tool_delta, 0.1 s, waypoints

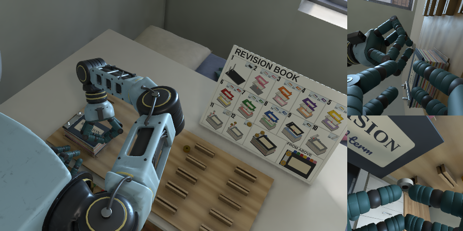R -132 813 552, 16 83 -53, 95 1 31, 6, tips 19 -11 108, 19 11 108, -19 5 108, -19 -7 108. L -212 792 491, 52 10 85, 10 98 -18, 17, tips 19 17 131, 19 -16 131, -19 -16 131, -19 16 131. Base. Camera 897, 7 77 64, 100 -9 0

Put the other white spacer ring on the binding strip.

R518484482469501453494t500506496i500492494m500493495r500507495 L501500500501500501501t500501499i500500500m500500500r500501499 B500500500
